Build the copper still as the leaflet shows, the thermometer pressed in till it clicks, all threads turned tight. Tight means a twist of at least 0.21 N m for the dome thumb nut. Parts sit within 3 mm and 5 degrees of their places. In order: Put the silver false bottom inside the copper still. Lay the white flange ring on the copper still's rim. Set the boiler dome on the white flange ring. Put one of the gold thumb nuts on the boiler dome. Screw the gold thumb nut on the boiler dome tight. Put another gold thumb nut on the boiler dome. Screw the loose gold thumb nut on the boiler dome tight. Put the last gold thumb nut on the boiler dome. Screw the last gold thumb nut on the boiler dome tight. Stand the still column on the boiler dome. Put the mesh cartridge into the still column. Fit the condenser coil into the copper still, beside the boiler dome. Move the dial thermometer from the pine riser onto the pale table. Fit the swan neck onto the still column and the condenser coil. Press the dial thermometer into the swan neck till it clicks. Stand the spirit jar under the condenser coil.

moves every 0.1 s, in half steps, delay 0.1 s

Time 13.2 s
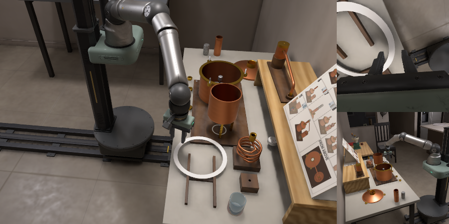C542 R514706442500600501410500543037e492608520

R500504500500500500500
hold
hold
R500516500
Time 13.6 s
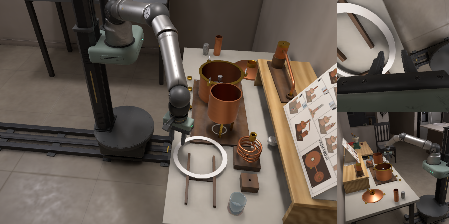C542 R514708441500600500410500544037e492610520

R501534502
R501544502
R502540499
R500534500
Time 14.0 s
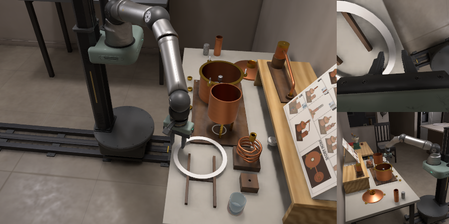C542 R514714442500600500410500544037e492613519

R500522500
R500510500
hold
R500500500
